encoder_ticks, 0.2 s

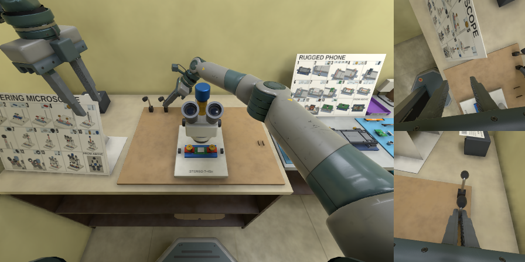R joints 81 0 -86 41 -64 61 -60, 772 162 60, 0 67 -74, 100 0 0, 7. L joints 118 57 -90 120 115 -102 -36, 468 297 300, 0 0 -100, 98 -21 0, 53. Torso joints 617. Base. Head 0 48. Camera 135 2 561, 67 0 -74, 0 -100 0
2968,2047,1071,2512,1324,2737,1363,7,3390,2695,1025,3411,3358,886,1633,53,617,0,0,2048,2048,2592

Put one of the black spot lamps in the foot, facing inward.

2974,2049,1071,2518,1324,2740,1371,0,3390,2695,1025,3412,3358,886,1633,53,617,0,0,2048,2047,2592
